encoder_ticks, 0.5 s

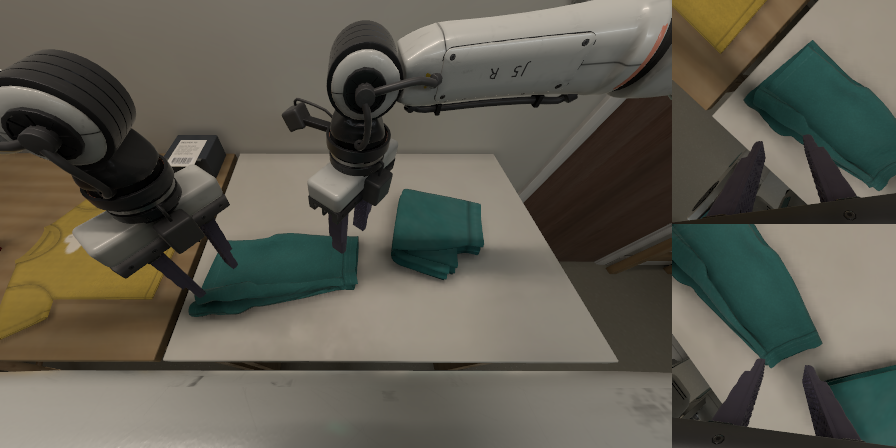R joints 105 19 -97 108 -78 84 37, 372 -25 942, 1 0 -100, 78 -63 1, 50. L joints 115 54 -107 136 -74 84 -48, 295 195 942, -5 1 -100, 80 -60 -5, 50. Torso joints 332. Base. Head 0 54. Camera 143 0 1291, 58 0 -81, 0 -100 0
3238,2260,944,3281,1161,3001,2471,50,3360,2661,833,3595,1203,3000,1502,50,332,0,0,2048,2049,2667

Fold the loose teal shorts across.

3239,2240,936,3186,1192,3016,2597,50,3358,2637,843,3609,1176,2992,1331,50,332,0,0,2048,2049,2667
